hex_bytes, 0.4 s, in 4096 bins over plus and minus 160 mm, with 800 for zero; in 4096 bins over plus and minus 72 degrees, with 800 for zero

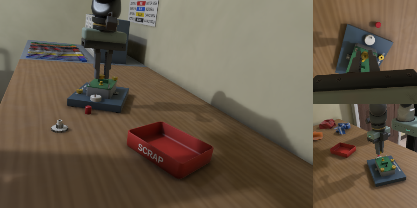R -133 161 676, 0 100 0, -90 0 -43, 16. Camera 256, 5 32 95, 99 -14 0

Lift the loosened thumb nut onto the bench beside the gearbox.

7DE9907FB7FE7FEDB4FFF
